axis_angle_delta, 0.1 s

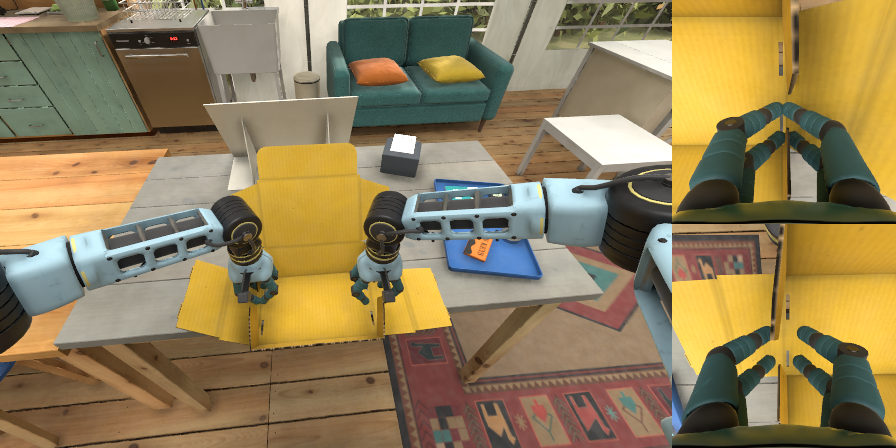R 460 -124 835, 0 0 -100, 2 100 0, 23, tips 19 -18 131, 19 21 131, -19 18 131, -19 -18 131. L 492 123 821, 0 0 -100, 2 100 0, 0, tips 19 5 131, 19 -8 131, -19 -5 131, -19 11 131. Base. Head -6 46. Camera 134 -8 1390, 69 -7 -72, -10 -99 0

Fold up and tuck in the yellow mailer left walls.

right position: 0.0 0.0 0.0; gripper: 1.6; thumb: 0.0 0.2 0.0; index: 0.0 -0.5 0.0; middle: 0.0 -0.1 0.0; ring: 0.0 0.1 0.0
left position: -0.7 0.1 -1.4; rotation: -0.26 0.96 0.10 0.2; thumb: 0.0 -0.3 -0.2; index: 0.0 0.4 -0.2; middle: 0.0 0.4 -0.2; ring: 0.0 -0.5 -0.2
base: 0.0 0.0 0.0
